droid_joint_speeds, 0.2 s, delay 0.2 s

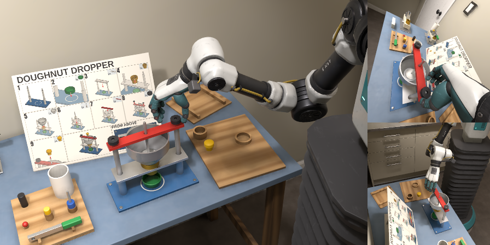R joints 6 24 122 12 -91 25, 441 -337 218, 0 0 -100, 97 -26 0, 50, tips 14 12 124, 21 76 125, 3 77 125, -13 76 121, -28 79 109. Torso joints 452. Base. Camera 447 649 1000, -3 -78 -63, -99 8 -5

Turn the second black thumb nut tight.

[0.09, -0.18, -0.05, -0.14, -0.06, -0.12, 0.53, 0.004, 0.014, -0.001, 0.000, 0.000, 0.000, 0.000, 0.000, 0.000, 0.000, 0.000, 0.000, 0.000, 0.000, 0.000, 0.000, 0.000, 0.000, 0.00]
